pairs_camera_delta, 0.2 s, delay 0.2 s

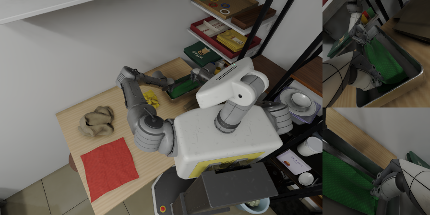R 272 -230 1439, -1 56 83, -52 -71 48, 0, tips 17 43 135, 26 53 135, 6 52 136, -11 51 131. L 69 -137 1373, -5 53 85, -83 45 -33, 0, tips 18 -47 135, 28 -56 136, 6 -55 136, -11 -52 131. Base. Camera 1087, 2 -56 -83

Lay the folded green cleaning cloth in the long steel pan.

R: position x=-2 y=-4 z=+3 grip=+1 thumb thumb_x=+2 thumb_y=+19 thumb_z=-7 index index_x=-3 index_y=-10 index_z=-4 middle middle_x=+0 middle_y=-5 middle_z=-2 ring ring_x=+0 ring_y=+1 ring_z=+0 | L: position x=+0 y=+0 z=+0 rotation rx=+0.0 ry=-0.1 rz=+0.0 thumb thumb_x=+2 thumb_y=-16 thumb_z=-6 index index_x=-5 index_y=+13 index_z=-4 middle middle_x=+0 middle_y=+6 middle_z=-3 ring ring_x=+0 ring_y=+0 ring_z=+0 | base forward=+0 left=+0 turn_left=+0.0
